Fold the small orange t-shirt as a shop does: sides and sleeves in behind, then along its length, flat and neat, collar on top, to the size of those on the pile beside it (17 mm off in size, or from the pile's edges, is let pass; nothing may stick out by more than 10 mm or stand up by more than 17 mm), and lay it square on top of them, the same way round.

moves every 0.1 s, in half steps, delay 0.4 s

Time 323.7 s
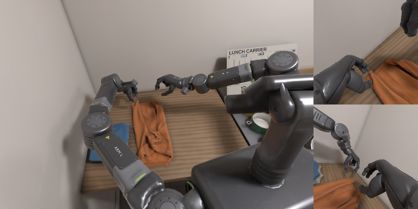C544 R498648432441579514443446562028t515525624i524568625m506568625r490540566l479539559e612595396 L461667444519598500483504401027t515474624i524432625m506432625r491460566l479461560e449613342

R527556384480514463500e451514497
R535548394483510461500e458512497
R539540408487506463500e462510495
R538530425490502469500e472508496
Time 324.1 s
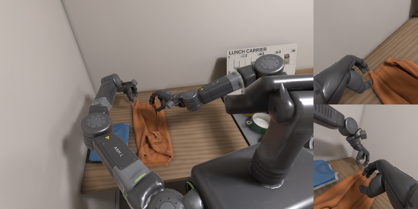C544 R492657411450586510454463581028t515525624i524568625m506568625r490540566l479539559e601598397 L461667444519598501483504401027t515474624i524432625m506432625r491460566l479461560e449613342

R532520445492500476500e482506497
R523512465495500484500e487504498
R512502485e494500499
Re497502499
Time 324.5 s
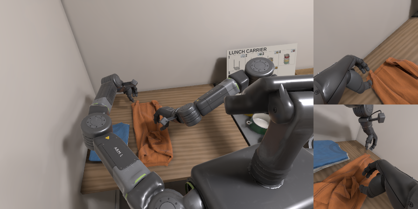C544 R498667390473596503454484587028t515525624i524568625m506568625r490540566l479539559e593600396 L461667444519598500483504401027t515474624i524432625m506432625r491460566l479461560e448614342

hold
hold
R502498499500500500500
R502498499501502497500t500501500
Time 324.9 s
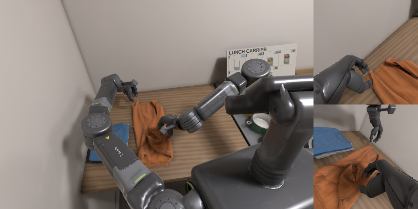C544 R503670382484599499453493588028t515525624i524568625m506568625r490540566l479539559e590601396 L461667444519598500483504401027t515474624i524432625m506432625r491460566l479461560e449614343

R497498499500508496500t500507499i499497500m500497500r500500499
R494498499501516494500t500501500i499500500m500500501r500499500
R490500499502522492500t500507498i499496499m500496499r500500499l500500499
R489502497503524489500t500499501i501500500m500499500r500500501l500500501
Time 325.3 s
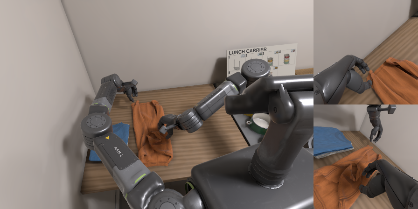C544 R503670382484599499453493588028t515525624i524568625m506568625r490540566l479539559e590601396 L461667444519598500483504401027t515474624i524432625m506432625r491460566l479461560e448613343

R487504498502526487500t500504500i500497500m500497499r500500499l500501500
R487508498502526487500t501509498i500495499m500495498r500500497l500501498
R488512500501524490500t500498500i500501500m500501500r500500501l501500500e453524485
R488514500501522490500r500500501l500499501e463542490
